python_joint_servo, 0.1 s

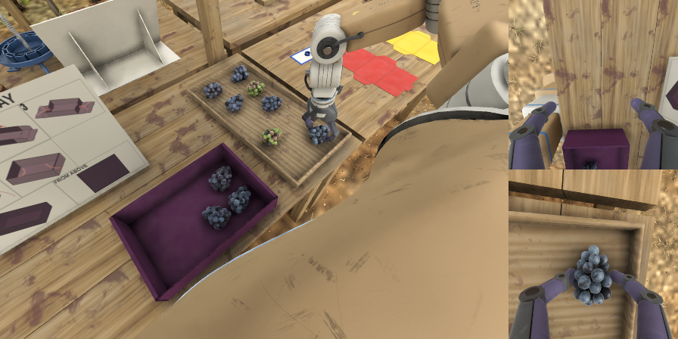R joints 95 65 -126 103 -69 -11 -58, 283 -501 32, -9 -19 -98, -99 -7 10, 47, tips 0 -32 146, 0 31 146. L joints 125 51 -122 131 -73 13 -13, 301 321 191, 0 0 -100, 100 2 0, 111, tips 0 64 146, 0 -63 147. Torso joints 551. Base. Head -40 59. Camera 69 -44 584, 38 -33 -86, -65 -76 0
right.servo_j([1.664, 1.140, -2.204, 1.795, -1.199, -0.188, -1.004])
right.gripper.move(0.047)
right.move_thumb(0.000, -0.032, 0.146)
right.move_index(0.000, 0.031, 0.146)
left.servo_j([2.183, 0.892, -2.130, 2.291, -1.278, 0.226, -0.223])
left.gripper.move(0.111)
left.move_thumb(0.000, 0.064, 0.146)
left.move_index(0.000, -0.063, 0.147)
torso.move(0.551)
base.move(0.000, 0.000, 0.000)
head.move(-0.703, 1.038)

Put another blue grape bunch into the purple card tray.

right.servo_j([1.745, 1.174, -2.178, 1.853, -1.297, -0.161, -0.982])
right.gripper.move(0.032)
right.move_thumb(0.000, -0.025, 0.145)
right.move_index(0.000, 0.021, 0.145)
left.servo_j([2.184, 0.893, -2.130, 2.292, -1.278, 0.225, -0.223])
left.move_thumb(0.000, 0.064, 0.147)
